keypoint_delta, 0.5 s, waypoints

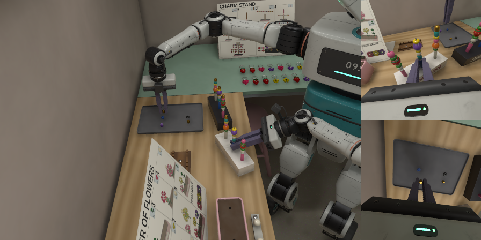R -143 785 973, -1 100 0, 100 1 0, 13. L 130 798 755, -87 48 11, 12 0 99, 11. Base. Camera 864, -6 66 75, 100 9 0

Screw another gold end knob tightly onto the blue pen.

R546477461512501486495500515 L500500500500500495501500504 B500500500
